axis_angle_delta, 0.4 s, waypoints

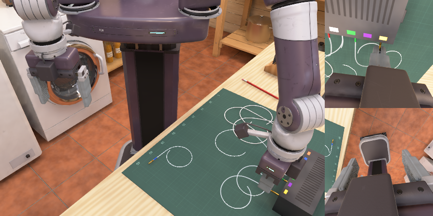R 410 -113 196, 0 0 -100, 0 -100 0, 94. L 493 364 48, -1 -3 -100, 82 -57 1, 2. Camera 874 172 582, -76 -9 -65, -11 99 -1

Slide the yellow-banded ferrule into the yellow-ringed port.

right position: 0.0 0.0 0.0; rotation: 0.58 -0.82 -0.06 0.1
left position: 0.3 0.4 0.0; rotation: 0.09 0.15 0.98 0.1; gripper: 0.0
